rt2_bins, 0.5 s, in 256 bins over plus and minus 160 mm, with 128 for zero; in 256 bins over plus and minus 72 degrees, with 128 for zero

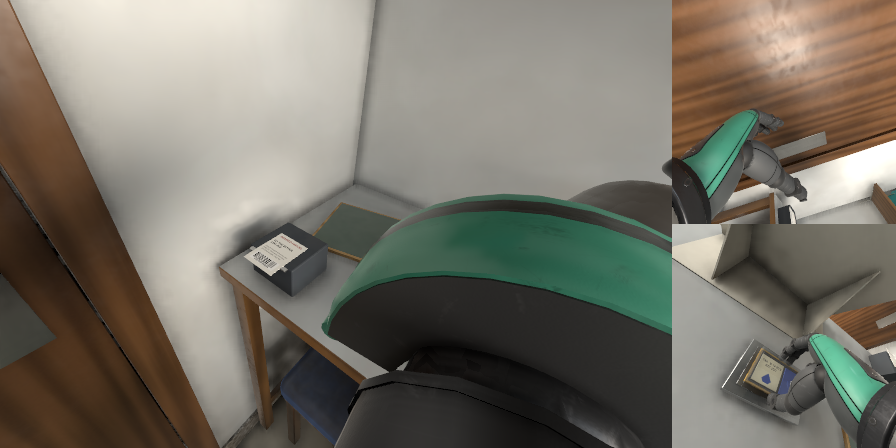R -199 -628 941, 1 0 -100, 21 98 0, 54, tips 15 11 124, 23 80 126, 6 80 125, -10 43 56, -22 42 51. L 346 220 1103, 21 -91 36, -98 -19 8, 96, tips 15 12 123, 21 -106 124, 4 -106 125, -13 -107 122, -28 -104 102. Base. Head -60 33. Camera 83 -77 1351, 37 -73 -58, -86 -50 8

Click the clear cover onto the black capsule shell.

0 128 128 127 128 128 128 55 127 102 130 129 147 129 128 145 130 128 128 131 128 128 128 128 128 128 128 128 128 0 128 128 128 128 128 128 128 128 128 128 128 128 128 128 128 128 128 128 128 128
